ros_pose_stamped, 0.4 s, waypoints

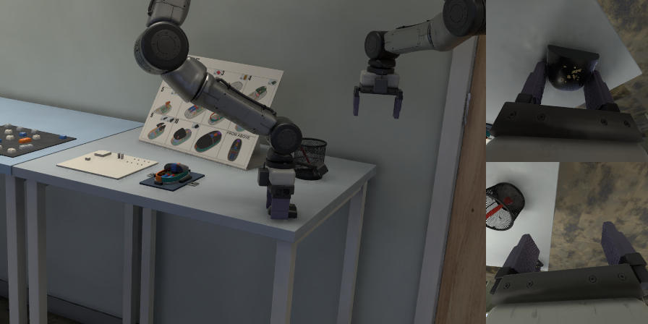R 54 -265 197, 0 0 -100, -43 -90 0, 94. L -119 81 14, 0 0 -100, -97 26 0, 58. Base. Camera -1479 734 542, 89 -37 -27, -36 -93 6
right_pose: {position: {x: 0.0544, y: -0.2650, z: 0.1972}, orientation: {x: 0.975, y: -0.223, z: -0.001, w: 0.002}}
right_gripper: {position: 0.0940}
left_pose: {position: {x: -0.1192, y: 0.0812, z: 0.0140}, orientation: {x: -0.609, y: 0.793, z: -0.001, w: 0.001}}
left_gripper: {position: 0.0579}
base: {forward: 0.0000, left: 0.0000, turn_left: 0.000}

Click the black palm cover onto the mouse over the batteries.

right_pose: {position: {x: 0.0544, y: -0.2649, z: 0.1972}, orientation: {x: 0.975, y: -0.223, z: -0.001, w: 0.002}}
left_pose: {position: {x: -0.1190, y: 0.0811, z: 0.0190}, orientation: {x: -0.609, y: 0.793, z: -0.001, w: 0.002}}
left_gripper: {position: 0.0451}
base: {forward: -0.0001, left: 0.0000, turn_left: 0.000}
